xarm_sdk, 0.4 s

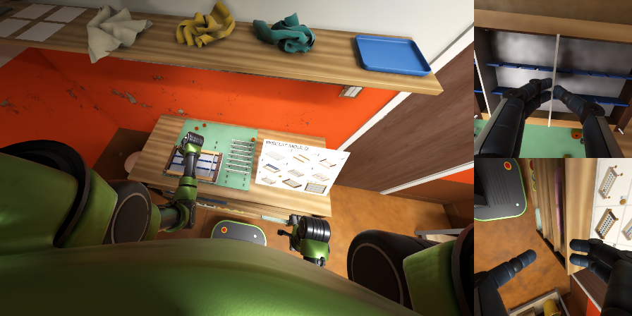R 186 -223 971, 38 0 -93, 93 -1 38, 45, tips 0 -32 130, 12 31 130, -12 30 130. L 473 357 887, -2 -3 -100, 1 100 -3, 0, tips 0 7 145, 12 -8 147, -12 -8 147. Base. Camera 94 12 1754, 45 8 -89, 18 -98 0
right.set_servo_cartesian([186.4, -222.6, 971.3, 157.7, 0.1, 89.6])
right.set_gripper_position(305)
right.move_thumb(0.0, -31.9, 129.7)
right.move_index(11.5, 30.6, 130.3)
right.move_middle(-11.5, 30.2, 130.3)
left.set_servo_cartesian([472.8, 356.9, 886.7, -178.4, -1.4, 179.6])
left.set_gripper_position(0)
left.move_thumb(0.0, 7.4, 144.9)
left.move_index(11.5, -7.7, 146.5)
left.move_middle(-11.5, -7.7, 146.6)
base.move(0.0, 0.0, 0.0)

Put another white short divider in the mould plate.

right.set_servo_cartesian([186.5, -222.4, 971.4, 157.7, 0.1, 89.6])
right.move_thumb(0.0, -31.9, 128.9)
right.move_index(11.5, 30.4, 130.2)
right.move_middle(-11.5, 30.2, 130.2)
left.set_servo_cartesian([473.0, 356.9, 875.3, -178.4, -1.3, 179.6])
left.set_gripper_position(3)
left.move_thumb(0.0, -2.0, 140.5)
left.move_index(11.5, 1.0, 142.8)
left.move_middle(-11.5, 1.1, 142.8)
base.move(0.0, -0.1, 0.0)
